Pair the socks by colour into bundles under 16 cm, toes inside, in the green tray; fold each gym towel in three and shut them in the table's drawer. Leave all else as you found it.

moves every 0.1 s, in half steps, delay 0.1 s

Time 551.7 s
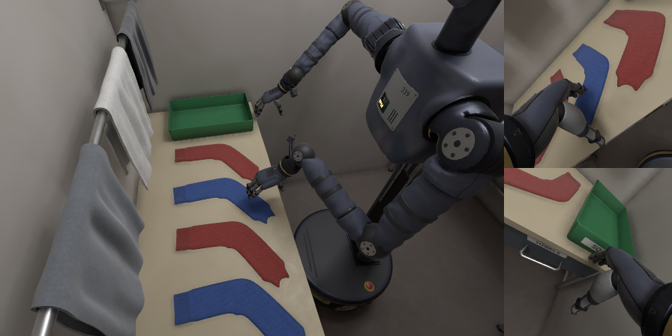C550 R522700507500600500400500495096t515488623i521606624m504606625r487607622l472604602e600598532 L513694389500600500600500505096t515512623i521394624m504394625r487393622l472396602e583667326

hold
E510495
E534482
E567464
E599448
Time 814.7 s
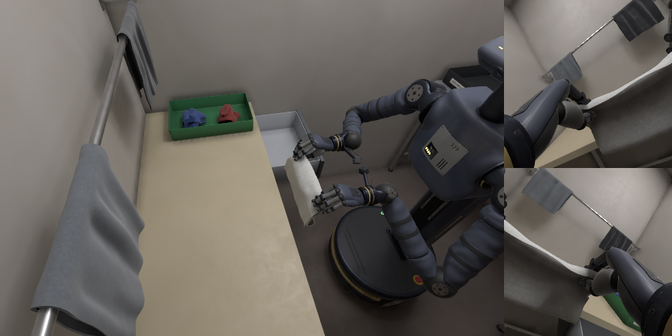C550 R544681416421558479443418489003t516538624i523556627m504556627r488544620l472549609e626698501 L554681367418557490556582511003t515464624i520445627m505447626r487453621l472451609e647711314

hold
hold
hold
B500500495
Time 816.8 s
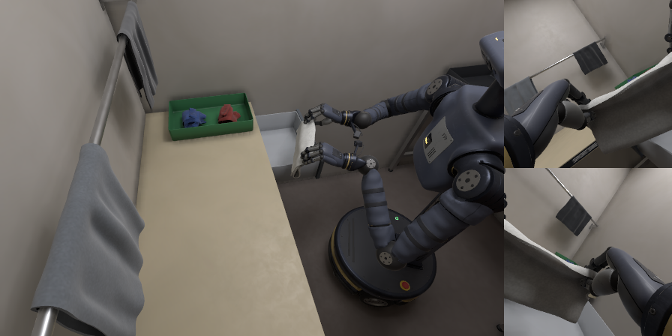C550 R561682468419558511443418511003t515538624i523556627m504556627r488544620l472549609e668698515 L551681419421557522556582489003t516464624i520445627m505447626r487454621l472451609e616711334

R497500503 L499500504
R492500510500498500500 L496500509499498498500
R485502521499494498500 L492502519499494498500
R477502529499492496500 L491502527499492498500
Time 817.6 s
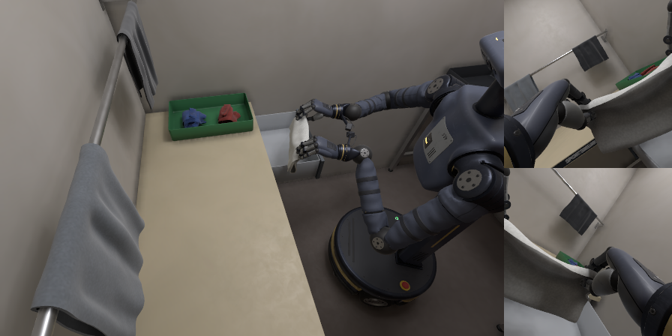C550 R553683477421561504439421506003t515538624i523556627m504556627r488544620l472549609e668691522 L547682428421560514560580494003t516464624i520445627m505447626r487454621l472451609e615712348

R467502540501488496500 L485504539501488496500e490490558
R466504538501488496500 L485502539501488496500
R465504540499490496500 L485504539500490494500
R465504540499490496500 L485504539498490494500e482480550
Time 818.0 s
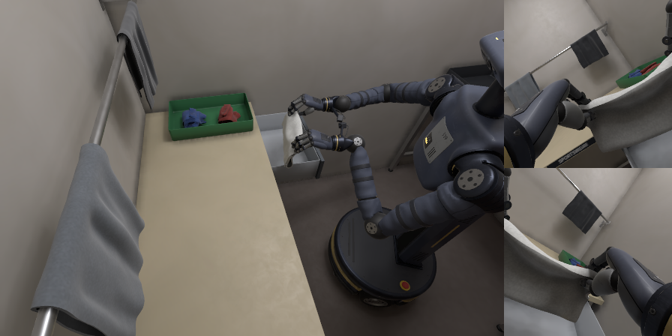C550 R545684486423563497437423501003t516538624i523556627m504556627r488544620l472549609e667684527 L544683437422563508563578499003t515464624i520445627m505447626r487454621l472451609e613711361

R466504538501488496500 L483504539499488496500e468470543
R464502536501488496500 L483504538501488496500e465466540
R464502538499488496500 L485504537501490496500e467466542
R466502538499488496500 L485504539500490494500e470464543
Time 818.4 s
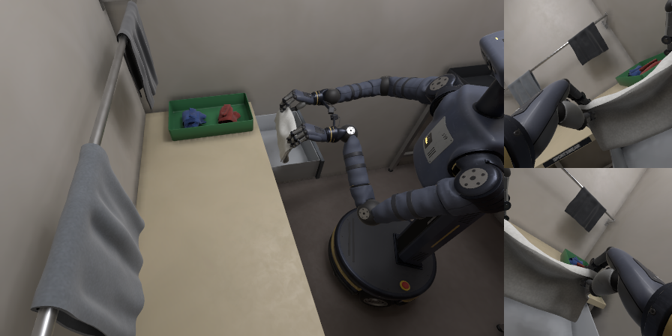C550 R537685494425566490434425495003t516538624i523556627m504556626r488544620l472549609e663677530 L540685445424565501565576505003t515464624i520445627m505447626r487454621l472451609e608705371

R467504540501490496500 L485502539500488494500e472460544
R467502540501490496500 L485502539499488496500e477458545
R470502535499490496500 L486504535499490496500e480460540
R473502530499492496500 L487502528501492496500e481462532
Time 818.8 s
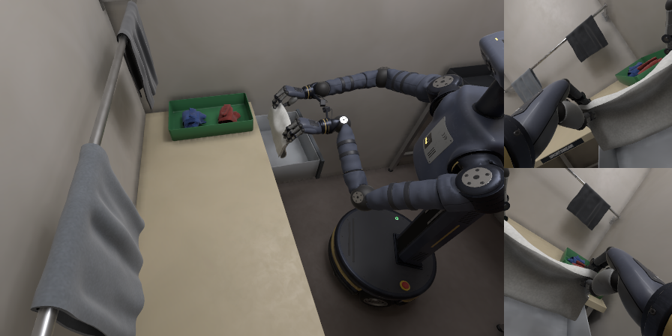C550 R529686503429568484433427490003t516538624i523556627m504555626r488544620l472549609e657667533 L537686454427568494567573511003t515464624i520446627m505447626r487454621l472451609e602696381

R480502520501494498500 L491500521e487472522
R490498511 L495500514499498498500e491480513
R497500505499498498500
hold
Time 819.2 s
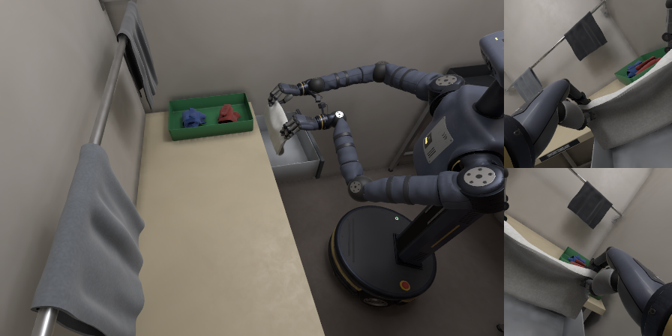C550 R526686507430569481432428487003t516538624i523556627m504555626r488544620l472549609e653660534 L535686458428569491568572513003t515464624i520446627m505447626r487454621l472451609e598690386

R499498498500500500500
hold
hold
hold
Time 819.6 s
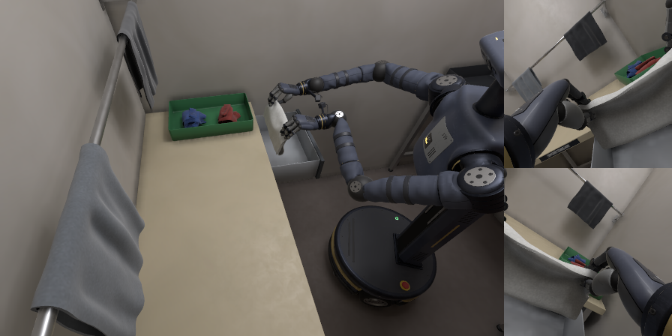C550 R526686507431569481432428487003t516538624i523556627m504555626r488544620l472549609e652660534 L535686458428569491568572513003t515464624i520446627m505447626r487454621l472451609e598689387

hold
hold
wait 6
R498504501 L498502499
R496508499 L496508499501498498500e489490497
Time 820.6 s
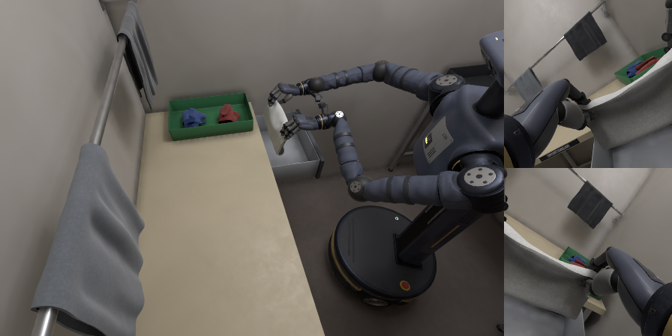C550 R525686507431569481432428487003t516538624i523556627m504555626r488544620l472549609e652660534 L535686458428569491568572513003t515464624i520446627m505447626r487454621l472451609e598689387

R491516498501500498500 L491516498e482486494
R485522498501500496500 L485522498501500498500e481486490
R482526496501500496500 L482528494501500496500e482486488
R482530494501500496500 L482530494501500496500e483486490
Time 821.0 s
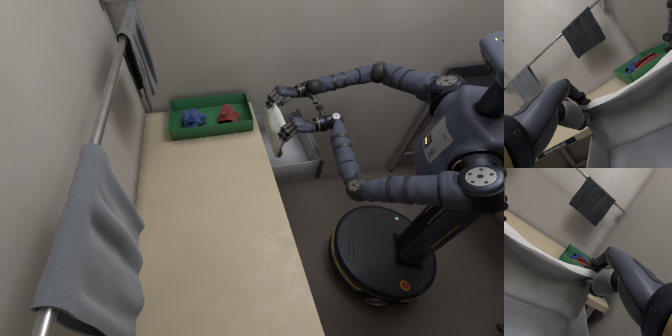C550 R523690506432571481430429487003t516538624i523556627m504555626r488544620l472549609e650660533 L533690457430571492569571514003t515464624i520446627m505447626r487454621l472451609e595687385

R484536496501500496500 L484534496500500494500e485488491
R485536498501500496500 L485534498500500494500e488488493
R487536497503500495500 L485534498501500496500e488486495
R489536497502500493500 L489536497502500493500e489488497
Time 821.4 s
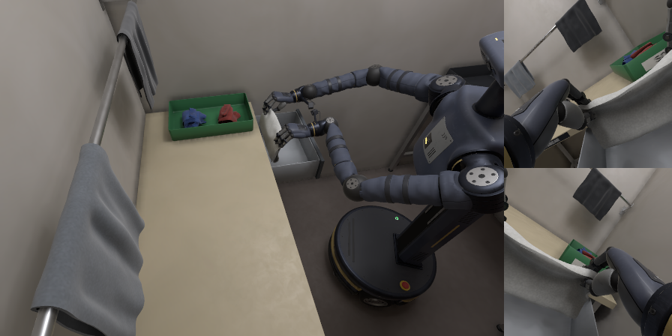C550 R519698506434573482428432486003t516538624i523556627m504555626r488544620l472549609e645663530 L529698456432573492572568514003t515464624i520446627m505447626r487454621l472451609e592684384

R489536499500500494500 L491536498502500493500e491488496
R491534498500500494500 L491538498502500493500e491488498
R493538498502500491500 L491536498502500491500e492488500
R491536498502500491500 L493536498500500492500e494490500
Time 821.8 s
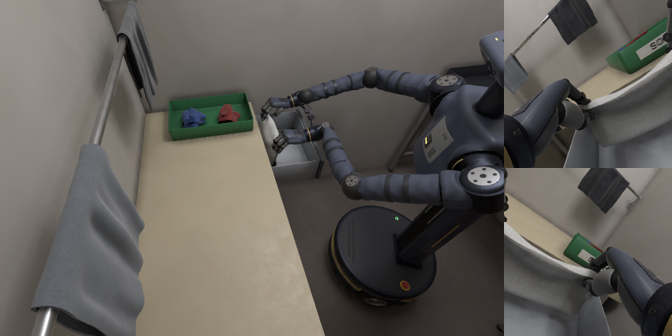C550 R517707505438577482425436485003t516538624i523556627m504555626r488544620l472549609e641664527 L527707456436577493575564515003t515464624i520446627m505447626r487454621l472451609e590681383

R493536498502502493500 L493536498500500492500e496492501
R497536497502500493500 L496536499502500491500e501496502
R504536501503500489500 L504534501503500489500e501496502
R511532503502500485500 L513532503504500484500e498496501
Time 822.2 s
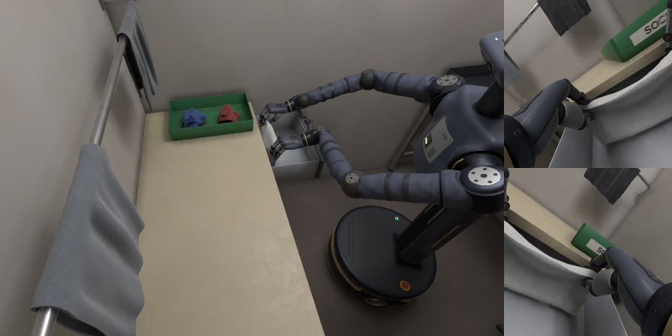C550 R517715505443581483421441484003t516538624i523556627m504555626r488544620l472549609e637665525 L526715456441581494579559516003t515464624i520446627m505447626r487454621l472451609e589680384

R519528503504500484500 L521526503504500482500
R526524504504500484500 L526524504502500485500
R528520505504500482500 L528522505502500485500
R528520505503500481500 L529520507503500481500e498496501
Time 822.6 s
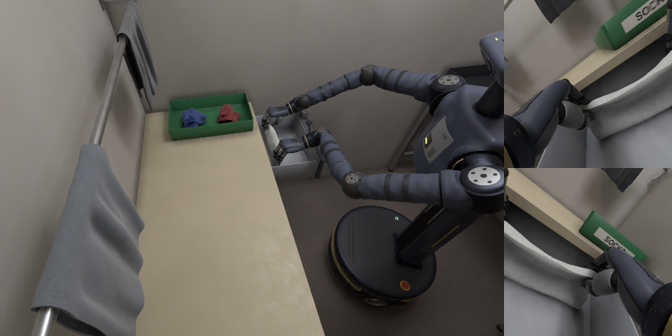C550 R521722506453587486414451483002t516538624i523555627m504555626r488544620l472549609e636660525 L531722457451587496586549517003t515464624i520446627m505447626r487454621l472451609e590681384

R530520505503500481500 L530520505503500481500e492488500
R528518505504500482500 L528518503504500482500e496496499
R518510506503500489500 L517510502503500489500
hold
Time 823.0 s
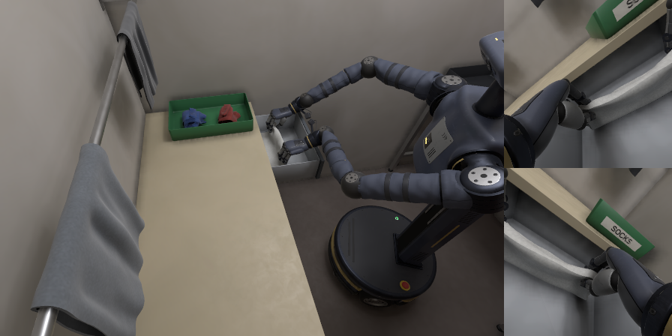C550 R528726507465593488409463482002t516538624i523555626m504555626r488544620l472549609e634651527 L538726458463593498591537518003t515465624i520446627m505447626r488454621l472451609e589680384

R502500499 L501500502
R499500498 L500500500
hold
hold
hold
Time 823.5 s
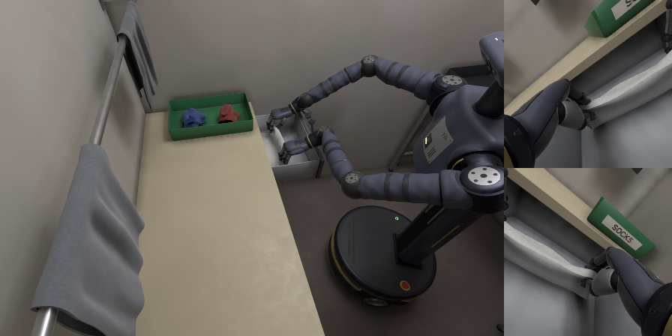C550 R528726507466593488408464482002t516538624i523555626m504555626r488544620l472549609e634649526 L538726458464593498592536518003t515465624i520446627m505447626r488454621l472451609e589680383

R511510501501500489500 L509508502501500489500
R519520503503500481500 L519518503503500481500e498496501
R521520503505500478500 L522522505505500478500e494490500
R521520503505500478500 L519520503505500478500e496494499
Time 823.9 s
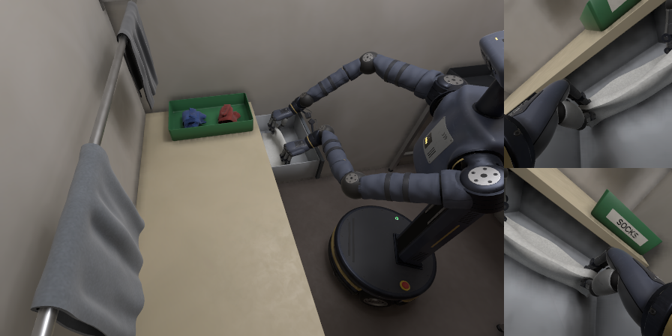C550 R531729508474596490406473482002t516538625i523555626m504555626r488544620l472549609e631645525 L541729459472596500594527518003t515465624i520446627m505448626r488454621l472451609e589680383

R518520504504500476500 L517520502504500476500t505462481e496494499
R516520504504500476500e465472468 L517522502504500476500e493490498
R513516503505500480500e481492482 L513518503503500481500e496494499
R511516503504500482500e489500488 L509514504504500482500e500500500
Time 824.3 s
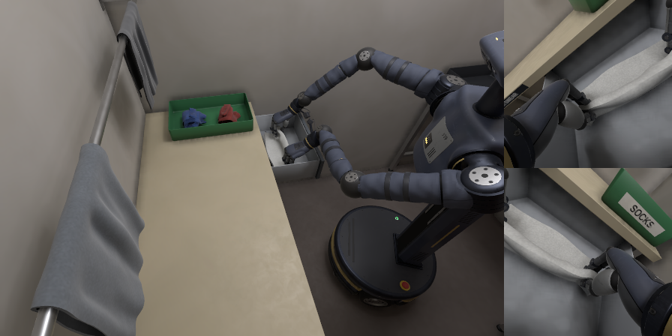C550 R536734509491599493402490481002t516537625i523555626m504554625r488544620l472549609e623637519 L545734459489599503598510519003t515465625i520447626m505448626r488455620l472451609e588678383

R507512504503500487500e489500490 L507510502503500487500e498496501
R504508501502500491500e491498490 L504508499502500491500e496494499
R501502498501500496500e494498493 Le496496499
hold
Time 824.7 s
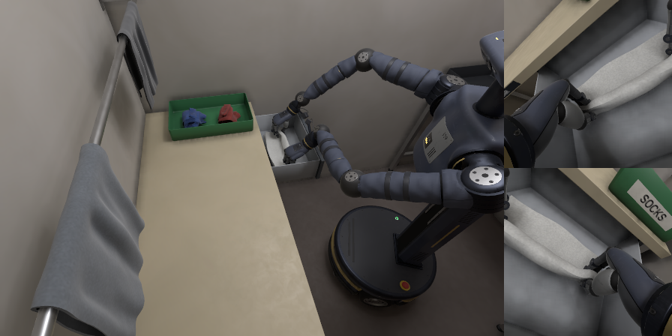C550 R537736509499600494402498481002t516537625i523554626m504554625r488544620l472549609e621637517 L547736460497600505598502519003t515466625i520447626m505448625r488455620l472451609e587677383

R500500500 L502502499
hold
Rt504536481i497479490m500489495l500501500 Lt504462482r501501499
Rt502521491i498492496m500500499r499511503l497510502 Lt502477491i500509496m499499499r499490503l496490502
Rt500489500i499518501m500517501r497529505l497526503 L500500500t500509500i501478502m499482501r497468504l497473502
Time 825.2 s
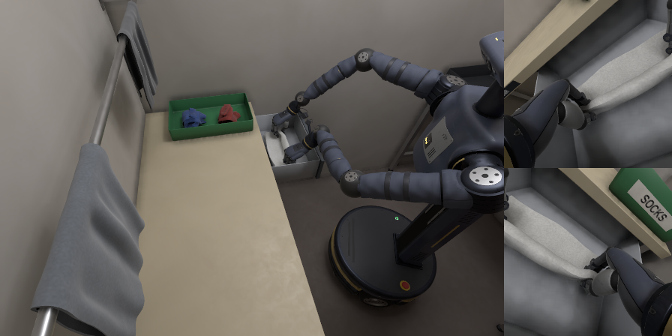C550 R537736509499600494402498481002t515537625i521555626m503554625r488544620l472549609e621637516 L547736460497600505598502519003t515466625i520447626m505448626r488454620l472451610e587677383

R500500500t500466500i500536500m501536500r499543502l499537500 Lt500532500i501465500m499463500r499458502l501461499
Rt500460500i499534499m501532500r500531500l503529497 Lt500537500i500463498m500468500r500470499l502471497
Rt500473499i500522498m500518499r502516498l502516496 Lt500526499i500478497r502486498l501484496
Rt500491499i500507499m500508499r501510498l502508497 Lt500509499i500492499m500491499r501491498l502491497
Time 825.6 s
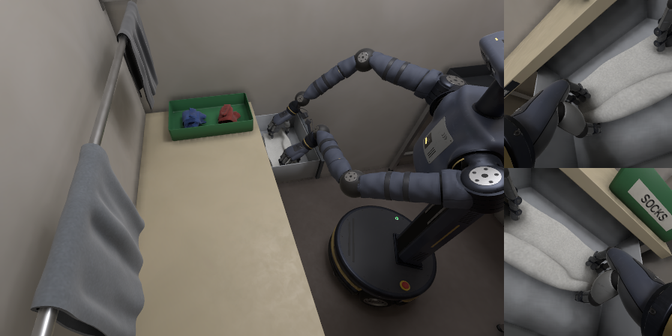C550 R537736509499600494402498481070t515504625i521590626m504588626r487586623l471587610e621637516 L547736460498600505598501519070t515496625i521410626m504413626r486413623l471412609e587677383

Rl500507497 Ll502496499
Lt500499500l502498499
R500498500 Lt500499500
L500498500
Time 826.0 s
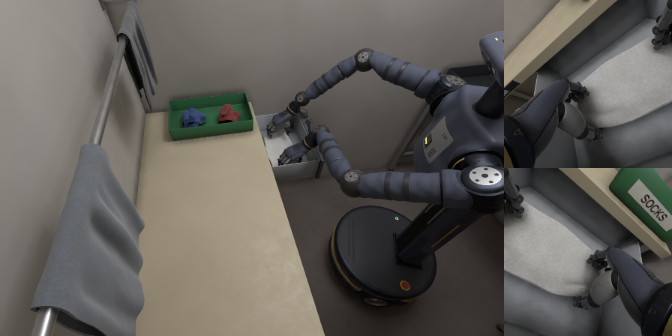C550 R537736509499600494402498481079t515500624i521594626m504593625r487594622l473591609e621637516 L547736460498600505598501519078t515500625i521406626m504407625r487406622l473406607e587677383

R500498500
R500498500 L500498500
L500498500
R499498498
L500498500
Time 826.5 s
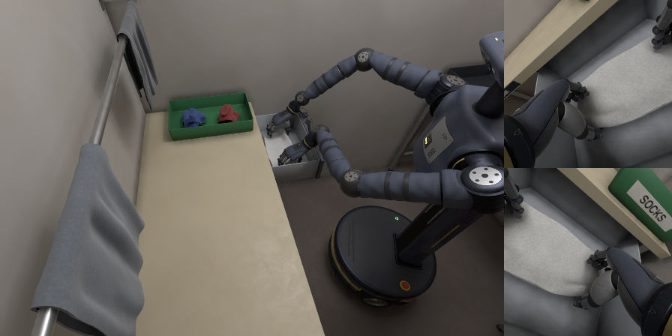C550 R537736509499600494402498481079t515500624i521594626m504593625r487594622l473591609e621636516 L547735460498600505598501519078t515500624i521406626m504407625r487406622l473406607e587677383

R502496499 L500496500
hold
R500498500
L499498498
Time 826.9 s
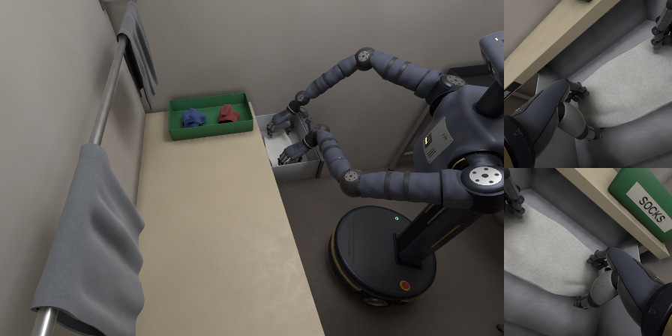C550 R538735509499600494402498481079t515500624i521594626m504593625r487594622l473591609e621636516 L547735460498600505598501519078t515500624i521406626m504407625r487406622l473406607e587677383

R500498500
L502498499
R500496500 L502498499
L500498500
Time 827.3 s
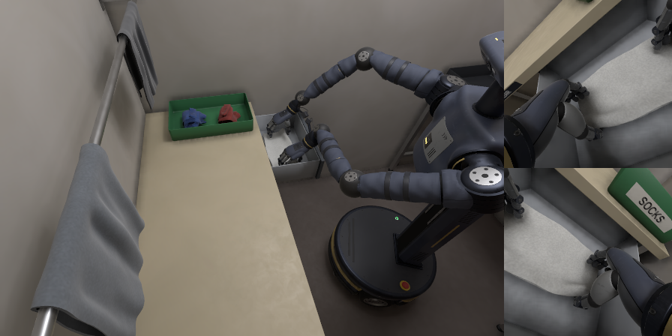C550 R537735509499600494402498481079t515500624i521594626m504593625r487594622l473591609e621636516 L547735460498600505598501519078t515500624i521406626m504407625r487406622l473406607e587677383

R500498500
R500498500 L500498500
L500496500
R500494500 L500494500499500502500
R502488499501500502500 L502490499
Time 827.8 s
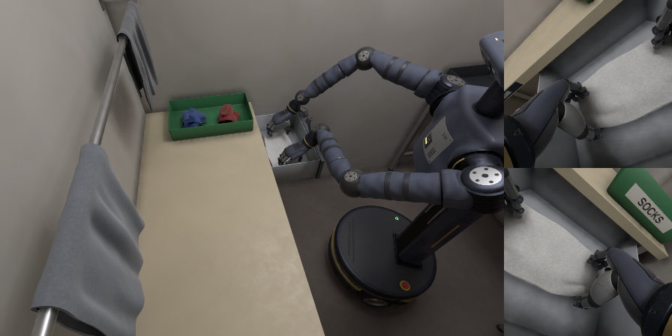C550 R537734509499600494402498481079t515500624i521594626m504593625r487594622l473591609e621635516 L547734460498600505598501519078t515500624i521406626m504407625r487406622l473406607e587677383

R502480501499500504500 L504480501501500502500
R504472501499500504500 L502472499499500504500
R504466499499500504500 L502464499500500506500
R502462499500500506500 L502460499500500506500
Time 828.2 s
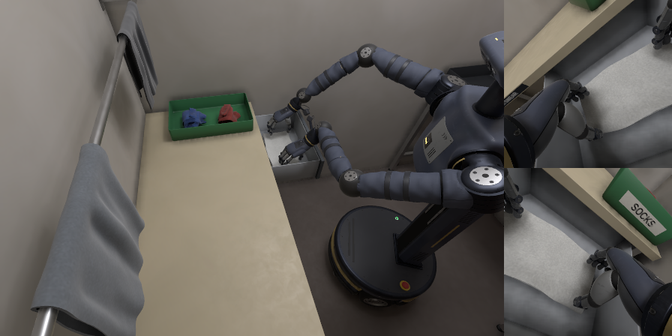C550 R538730509497600494402496481079t515500624i521594626m504593625r487594622l473591609e623632518 L547730460495600504598504519078t515500624i521406626m504407625r487406622l473406607e586675383

R502460499498500509500 L502460499498500509500
R502458499496500509500 L502460499496500509500
R501458502497500511500 L500460500497500511500e490478503
R498460501499500511500 L498460501499500511500
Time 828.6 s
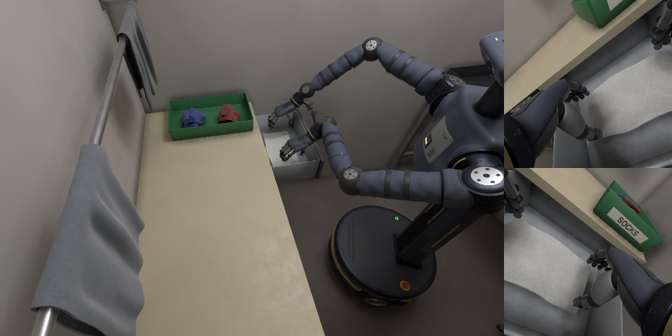C550 R538721509491599493402490481079t515500624i521594626m504593625r487594622l473591609e627627521 L547721460489599503598510519078t515500624i521406626m504407625r487406622l473406607e584673382

R498460499499500511500 L498460501499500511500
R498460499499500511500 L498462499497500511500
R498466499498500509500 L498464499497500511500
R498470499498500509500 L498470499498500509500
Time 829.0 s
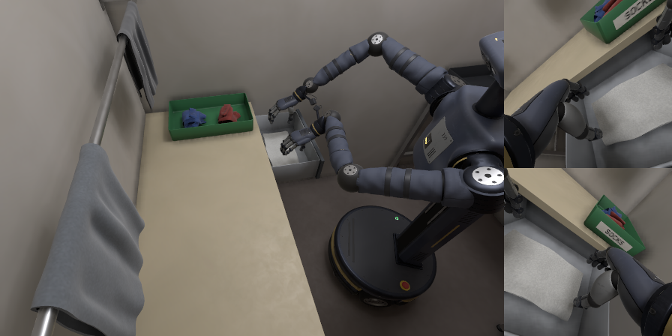C550 R537712509482598492404481481079t515500624i521594626m504593625r487594622l473591609e633624525 L547712460480598501596519519078t515500624i521406626m504407625r487406622l473406607e583668383

R498478499498500507500 L498480501
R498488501 L498488499499500502500
R498494501 L498494501
hold
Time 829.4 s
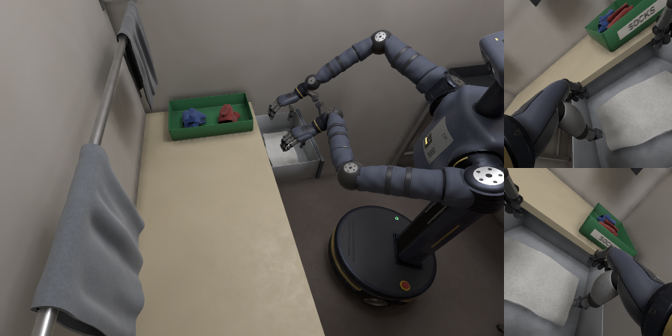C550 R536707509478597490405476482079t515500624i521594626m504593625r487594622l473591609e635623526 L546707460476597500595524518078t515500624i521406626m504407625r487406622l473406607e582666383

R500500500501500502500
hold
hold
hold
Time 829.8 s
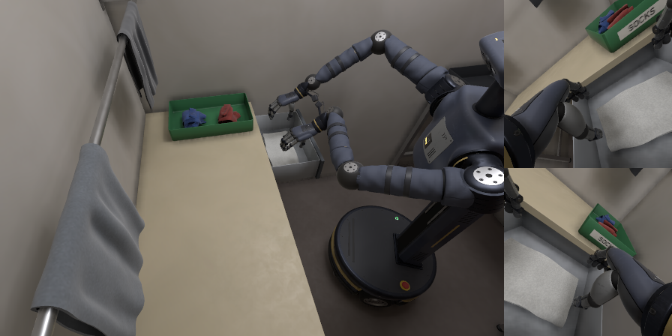C550 R536707509477597491405476482079t515500624i521594626m504593625r487594622l473591609e636623527 L546707460476597500595524518078t515500624i521406626m504407625r487406622l473406607e582666383

R499494498e502498501 L501494498e498490499
R499484498e502488501 L502484499e498480499
R502472499e501474502 L500472500e500472500
R502462499e500462500 L500462500e500464500
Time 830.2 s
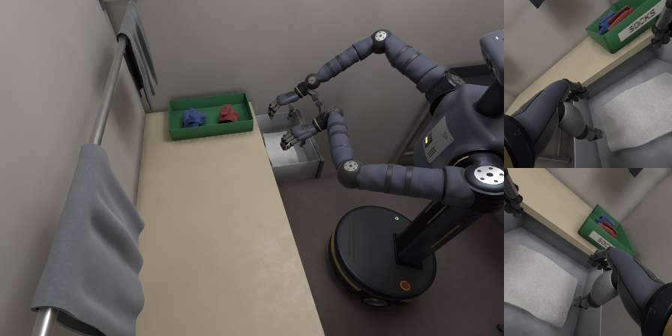C550 R536705509477597490405475482079t515500624i521594626m504593625r487594622l473591609e636622527 L546705460475597500595524518078t515500624i521406626m504407625r487406622l473406607e582664383

R500452500e500456500 L499454498e499460498
R500452500e500454500 L500452500e499458498
R500454500e500454500 L500454500e500456500
R502458499e500458500 L500458500e500458500
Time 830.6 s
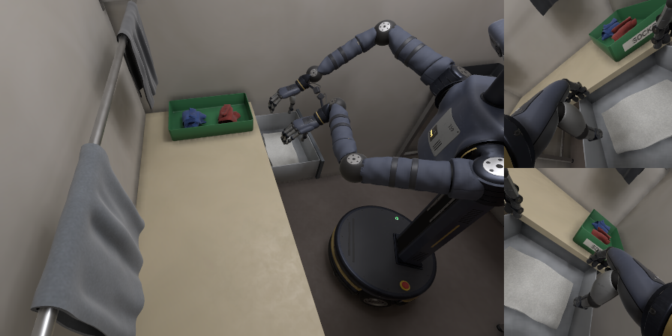C550 R536696509477597491405475481079t515500624i521594626m504593625r487594622l473591609e636612527 L546696460476597500595524518078t515500624i521406626m504407625r487406622l473406607e582655383

R500460500e500460500 L500460500e499460498
R500460500e500460500 L500460500e499460498
R499462498e500462500 L500462500e499460498
R499464498e500464500 L499464498e499462498
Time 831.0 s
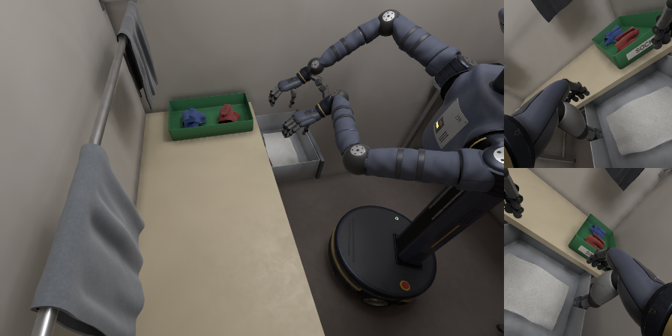C550 R536686509477597490405476482079t515500624i521594626m504593625r487594622l473591609e636603527 L546686460476597500595524518078t515500624i521406626m504407625r487406622l473406607e581646383

R500462500e500462500 L500462500e499462498
R500460500e500462500 L500462500e500464500
R500464500e500464500 L502464499e500466500
R500464500e500464500 L502464499e499464498
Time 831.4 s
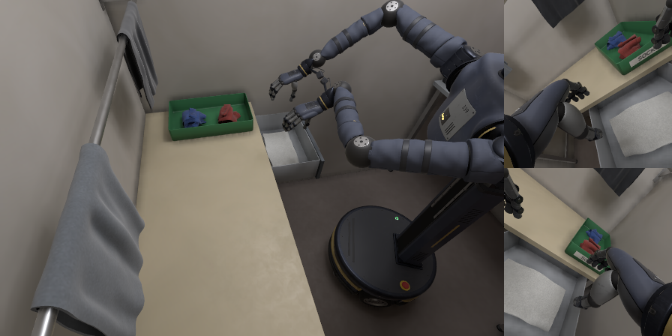C550 R536678509477597491405475481079t515500624i521594626m504593625r487594622l473591609e636594527 L546678460476597500595524518078t515500624i521406626m504407625r487406622l473406607e581637383

R500466500e500464500 L500464500e500464500
R499466498e500466500 L500464500e500464500
R502464499e500464500 L500464500e500466500
R502464499e500464500 L500466500e499466498
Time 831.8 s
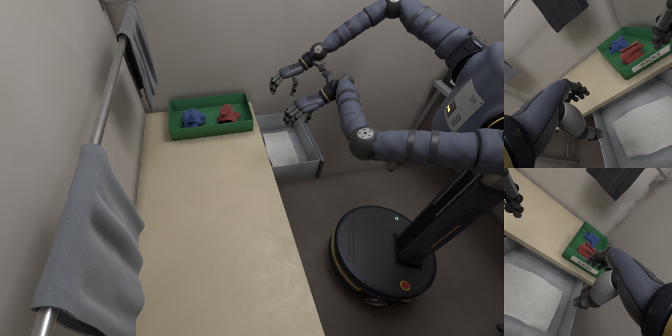C550 R536670509477597490405476482079t515500624i521594626m504593625r487594622l473591609e636587527 L546670460476597500595524518078t515500624i521406626m504407625r487406622l473406607e581629383

R500466500e500466500 L500466500e499466498
R500468500e498468501 L499466498e499466498
R499470498e498470501 L499470498e501468498
R499478498e499478502 L500480500e502472499
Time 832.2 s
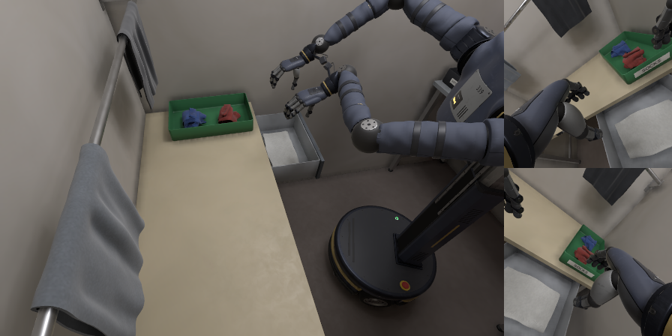C550 R536662509477597490405476482079t515500624i521594626m504593625r487594622l473591609e636579527 L546662460476597500595524518078t515500624i521406626m504407625r487406622l473406607e581622383

R500490500e499490502 L500492500e502486499
hold
hold
hold
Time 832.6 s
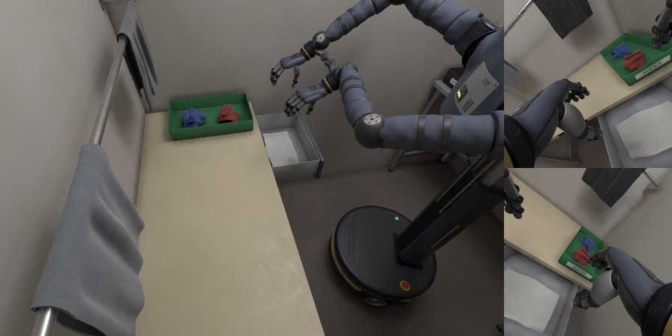C550 R536660509477597490405476481079t515500624i521594626m504593625r487594622l473591609e636576527 L546660460476597500595524518078t515500624i521406626m504407625r487406622l473406607e582618383

hold
R502494499499500502500 L502494499501500504500
R504490499500500506500 L502490499500500508500
R506486498500500515500 L502484499500502515500
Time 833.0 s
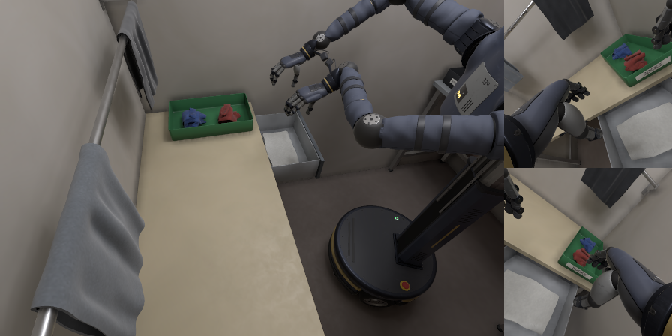C550 R536659509476596490405474482079t515500624i521594626m504593625r487594622l473591609e636576527 L546659460474596500595526518078t515500624i521406626m504407625r487406622l473406607e582618383

R507478496497500521500 L504480499499504521500
R510474497496502526500 L503474497498504525500
R512472497497502528500 L503472497499504529500
R512472497495502530500 L503472497500504531500
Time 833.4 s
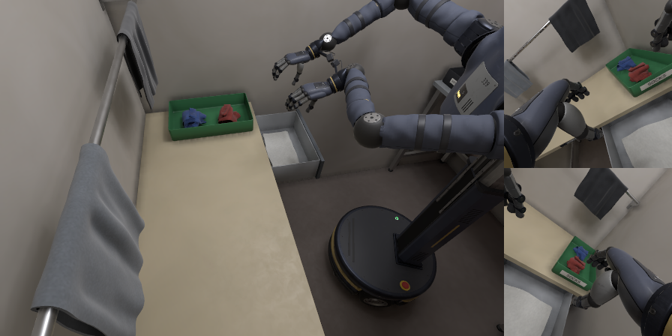C550 R537654508460591489411458483078t515500624i521594626m504593625r487594622l473591609e645582533 L546654459458591501590542516078t515500624i521406626m504407625r487406622l473406607e581617383

R509474496495502530500 L503472497497504530500
R510474497495502530500 L502474499497504530500e502506499
R510474497496502532500 L504476499497504530500e506518498
R510476499496502532500 L504478499499506529500e507524494
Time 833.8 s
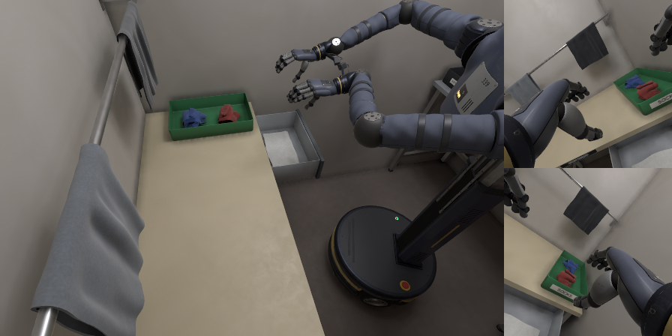C550 R539648507440579487422439486078t515500624i521594626m504593625r487594622l473591609e657597538 L546648459438578501578562512078t515500625i521407626m504407625r487406622l473406607e581617382

R510478497495502530500 L501478498500506531500e505520495
R510480497495504530500e537584484 L501482496498504532500e505520495
R509482496495504530500 L501482498498504532500e507520494
R510486497497502530500 L501484498500504531500e507522494
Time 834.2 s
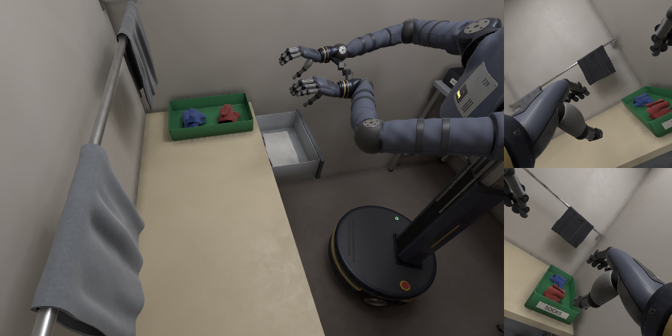C550 R540642507423562488439422489078t515500624i521594626m504593625r487594622l473591609e667616537 L546642459421562503562578508078t515500625i521407626m504407625r487406622l473406607e582621381

R507488496495502530500e514548482 L501486498499504529500e506522492
R507488494495502530500e505530488 L501486496499504529500e506522490
R506488492497502530500e498518492 L498486494498504532500e506520490
R507488494497502530500 L499488496498504532500e508520490
